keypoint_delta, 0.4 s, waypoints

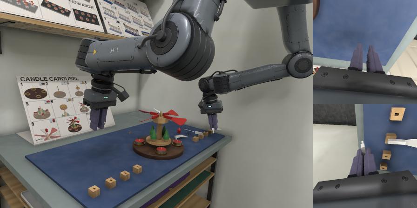R 296 273 934, 25 97 0, -85 22 47, 7. L -184 214 653, -14 98 11, -63 0 -77, 15. Base. Camera 1203, 1 19 98, 100 -7 0

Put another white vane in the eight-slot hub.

R456429465476505532483500511 L500500500500500501500500501 B500500500
